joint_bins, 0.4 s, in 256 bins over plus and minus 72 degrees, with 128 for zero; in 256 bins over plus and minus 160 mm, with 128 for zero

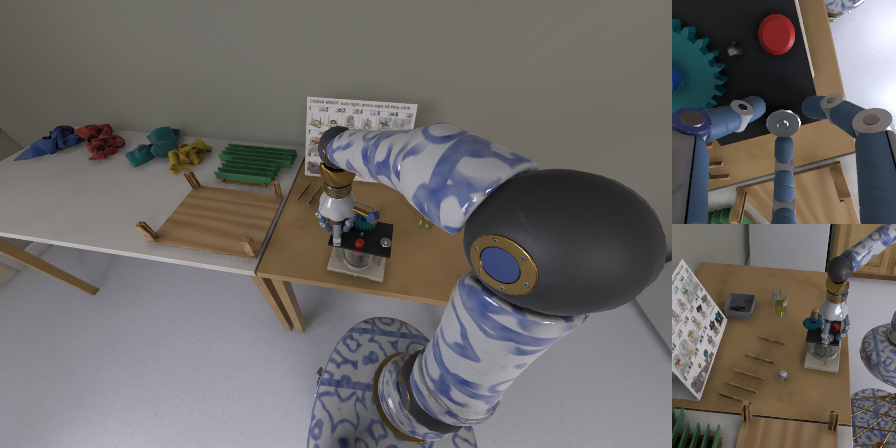R joints -13 5 20 109 -2 66 -91, 381 197 146, 0 0 -100, -57 82 0, 37, tips 0 -27 146, 23 13 146, -23 13 146. Torso joints 405. Base. Camera 16 160 624, 63 7 -77, 11 -99 0

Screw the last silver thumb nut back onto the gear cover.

132 128 133 128 127 128 45 66 128 128 128 128 128 128 128 128 128 128 128 128 128
